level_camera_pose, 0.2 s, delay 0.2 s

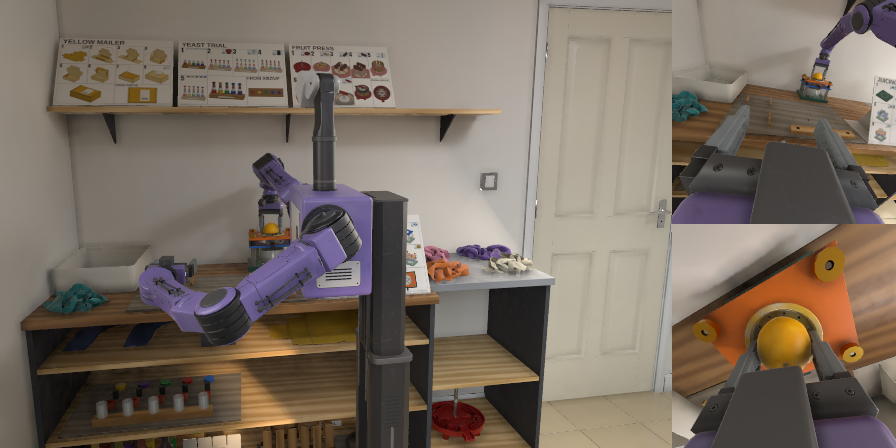R -279 404 2129, 0 100 1, 99 0 -10, 69. L -458 364 1395, -9 0 100, 100 0 9, 94. Base. Camera 1417, 0 17 98, 100 0 0
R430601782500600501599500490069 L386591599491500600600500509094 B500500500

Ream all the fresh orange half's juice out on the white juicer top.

R430602783500600500543500410061 L385591599491500600600500509094
